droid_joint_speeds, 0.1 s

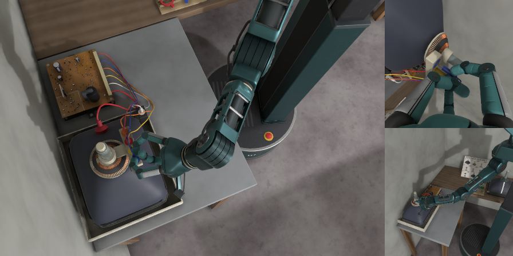R joints -62 49 53 -28 -91 70, 525 446 258, 92 -17 -34, 34 -8 94, 19, tips 0 29 106, 11 6 135, -11 6 136. Torso joints 696. Base. Camera 434 658 1066, -8 -32 -94, -99 9 5

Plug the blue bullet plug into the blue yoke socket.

[0.00, 0.00, -0.05, 0.00, 0.05, 0.03, 0.98, 0.000, 0.000, 0.000, 0.000, 0.000, 0.000, 0.000, 0.000, 0.000, 0.000, 0.000, 0.000, 0.00]
